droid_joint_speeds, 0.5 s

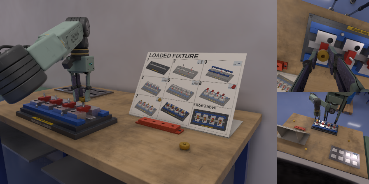R joints 93 102 -60 125 -62 106 -160, 522 -154 977, 0 0 -100, -34 94 0, 28. Torso joints 596. Base. Camera 82 -832 1164, 72 66 -22, 67 -74 -2

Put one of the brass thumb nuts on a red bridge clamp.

[0.02, -0.02, -0.07, 0.05, -0.05, -0.06, 0.00, 1.00, 0.001, 0.000, 0.000, 0.000]
